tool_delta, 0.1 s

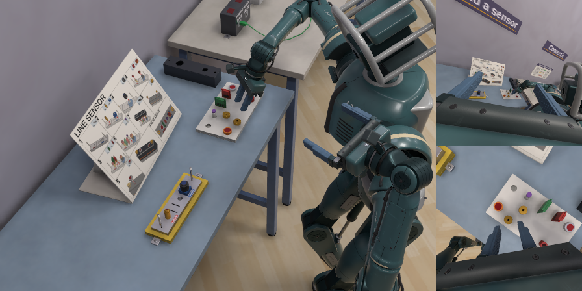R 6 1282 1418, -35 94 -8, -39 -7 92, 36. L 187 856 862, -65 7 76, 73 -20 65, 110. Base. Camera 1388, -4 72 69, 100 6 0

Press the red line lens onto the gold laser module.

R459530493496503517500 L500500500 B500500500
